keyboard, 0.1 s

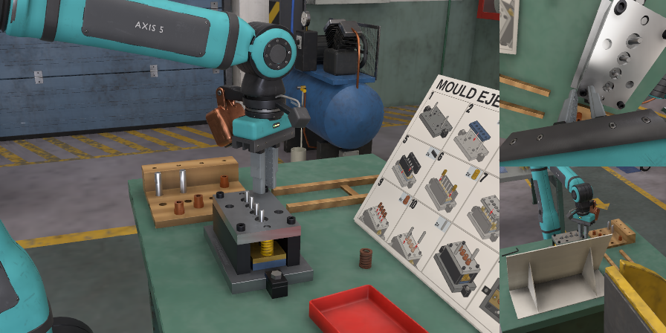R 23 333 845, 0 100 0, -63 0 -78, 21. Camera 431, 0 34 94, 100 1 0

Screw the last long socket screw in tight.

> e9
